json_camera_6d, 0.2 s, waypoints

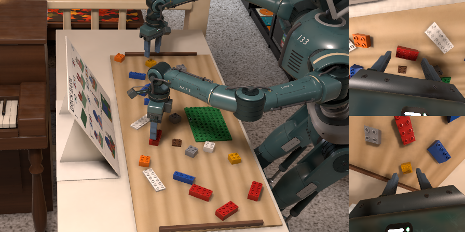R -87 -253 2223, -9 80 59, -66 40 -64, 48. L -61 38 1853, -8 80 59, 16 -57 80, 80. Base. Camera 1189, 9 -80 -59
{"right": {"position": [-0.087, -0.253, 2.223], "rotation": [0.748, 0.442, -0.494, -0.658, 0.396, -0.641], "gripper": 0.048}, "left": {"position": [-0.061, 0.038, 1.853], "rotation": [-0.983, -0.163, 0.085, 0.164, -0.572, 0.804], "gripper": 0.080}, "base": [0.000, 0.000, 0.000]}

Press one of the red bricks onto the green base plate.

{"right": {"position": [-0.092, -0.246, 2.230], "rotation": [0.739, 0.454, -0.497, -0.666, 0.386, -0.638], "gripper": 0.048}, "left": {"position": [-0.060, 0.038, 1.853], "rotation": [-0.983, -0.163, 0.085, 0.164, -0.572, 0.803], "gripper": 0.080}, "base": [0.000, 0.000, 0.000]}
